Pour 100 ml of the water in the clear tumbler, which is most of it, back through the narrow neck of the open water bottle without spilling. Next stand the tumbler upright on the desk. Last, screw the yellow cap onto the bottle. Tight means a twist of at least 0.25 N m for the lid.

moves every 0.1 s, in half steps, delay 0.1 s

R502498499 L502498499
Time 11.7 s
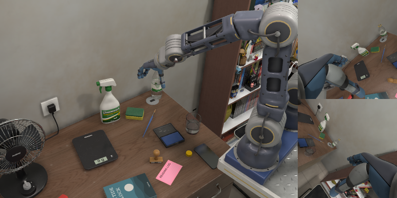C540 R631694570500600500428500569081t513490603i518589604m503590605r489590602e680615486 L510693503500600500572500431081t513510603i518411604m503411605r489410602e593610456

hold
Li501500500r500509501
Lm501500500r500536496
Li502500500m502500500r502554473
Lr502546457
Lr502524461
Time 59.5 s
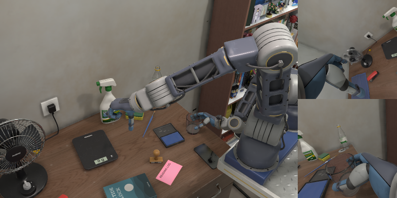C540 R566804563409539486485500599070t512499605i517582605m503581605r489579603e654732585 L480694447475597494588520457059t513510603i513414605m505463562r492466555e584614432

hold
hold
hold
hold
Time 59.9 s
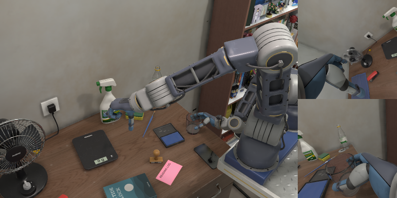C540 R566804563409539486485500599070t512499605i517582605m503581605r489579603e654732585 L480694447475597494588520457059t513510603i513414605m505463562r492466555e584614432

hold
hold
hold
hold
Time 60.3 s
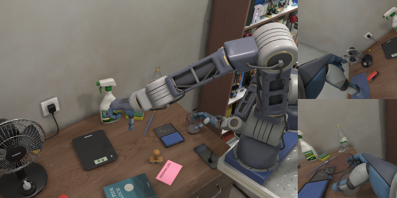C540 R566804563409539486485500599070t512499605i517582605m503581605r489579603e654732585 L480694447475597494588520457059t513510603i513414605m505463562r492466555e584614432

hold
hold
hold
hold
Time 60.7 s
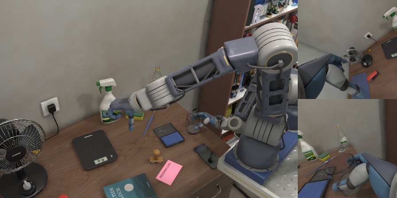C540 R566804563409539486485500599070t512499605i517582605m503581605r489579603e654732585 L480694447475597494588520457059t513510603i513414605m505463562r492466555e584614432

hold
hold
hold
hold
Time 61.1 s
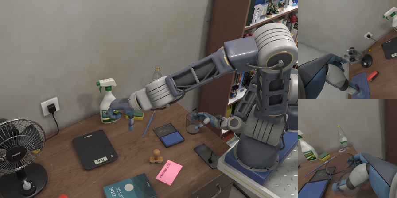C540 R566804563409539486485500599070t512499605i517582605m503581605r489579603e654732585 L480694447475597494588520457059t513510603i513413605m505463562r492466555e584614432

hold
hold
hold
hold
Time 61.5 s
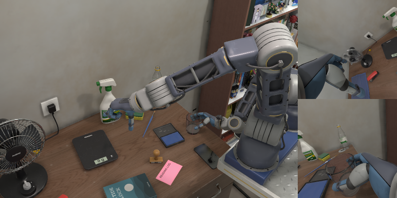C540 R566804563409539486485500599070t512499605i517582605m503581605r489579603e654732585 L480694447475597494588520457059t513510603i513413604m505463562r492466555e584614432

hold
hold
hold
hold
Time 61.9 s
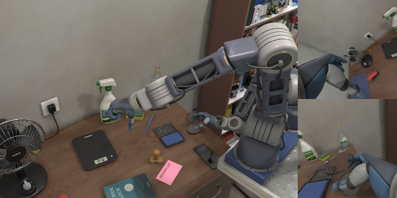C540 R566804563409539486485500599070t512499605i517582605m503581605r489579603e654732585 L480694447475597494588520457060t513510603i513413604m505463562r492466555e584614432

hold
hold
hold
hold
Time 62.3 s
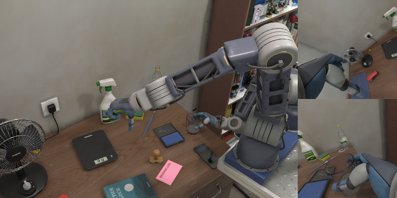C540 R566804563409539486485500599070t512499605i517582605m503581605r489579603e654732585 L480694447475597494588520457060t513510603i513413604m505463562r492466555e584614432

hold
hold
hold
hold
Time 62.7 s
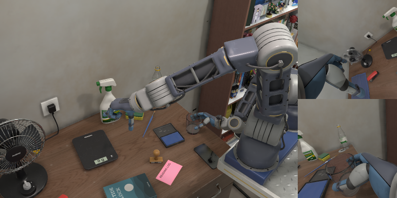C540 R566804563409539486485500599070t512499605i517582605m503581605r489579603e654732585 L480694447475597494588520457060t513510603i513413604m505463562r492466555e584614432

hold
hold
hold
Rt500539495i501480501m500487500
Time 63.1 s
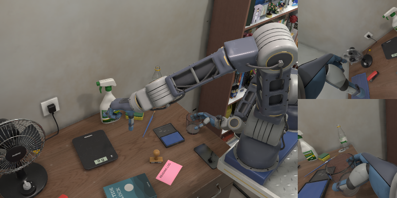C540 R566804563409539486485500599070t512499605i517582605m503581605r489579603e654732585 L480694447475597494588520457060t513510603i513413604m505463562r492466555e584614432

hold
hold
hold
hold
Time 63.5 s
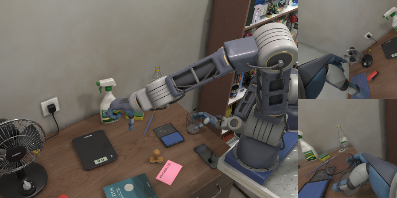C540 R566804563409539486485500599070t511499605i518582605m503581606r489580603e654732585 L480694447475597494588520457060t513510603i513412604m505463562r492466555e584614432

hold
hold
hold
hold
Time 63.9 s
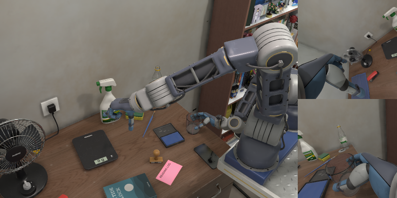C540 R566804563409539486485500599070t511499605i518582605m503581606r489580603e654732585 L480694447475597494588520457060t513510603i513412604m505463562r492466555e584614432

Rt503539495
hold
hold
hold
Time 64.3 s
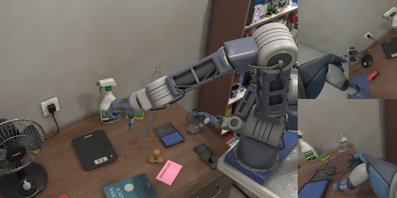C540 R566804563409539486485500599070t512499605i518582605m503581606r489580603e654732585 L480694447475597494588520457060t513510603i513412604m505463562r492466555e584614432

hold
hold
hold
hold
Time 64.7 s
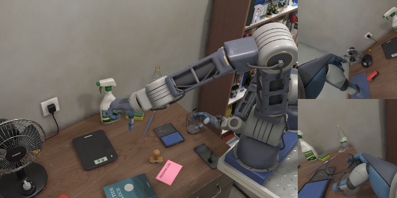C540 R566804563409539486485500599070t512499605i518582605m503581606r489580603e654732585 L480694447475597494588520457060t513510603i513412604m505463562r492466555e584614432

hold
hold
hold
hold
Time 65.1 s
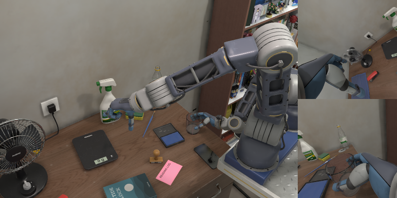C540 R566804563409539486485500599070t512499605i518582605m503581606r489580603e654732585 L480694447475597494588520457060t513510603i513412604m505463562r492466555e584614432

R500500500500500503500t502530498i500485501m500490500r500496500 L504502509503500500500t500491502i500505501
R502500499t501510501i500495501m500497500r500499500 L506510523504500499500t500483501i500512501
R510496500500500500500t500499500i500501500m500501500r500501500 L511522541508498494500i500512500
R524494503t499497500i500503500m500503500r500503500 L515530563511498492500t500488500i500508499
